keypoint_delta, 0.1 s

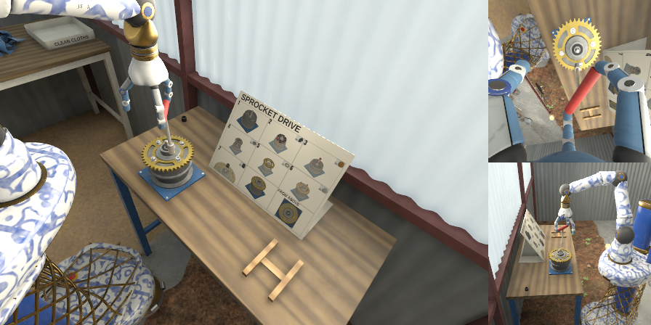R -207 446 612, -2 100 2, 100 2 -1, 113, tips 0 -74 147, 52 21 149, -58 28 148. Base. Camera 756, 5 72 69, 100 -7 0

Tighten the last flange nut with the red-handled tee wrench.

R514502494523502460483499532t500500500i475499499m530492500
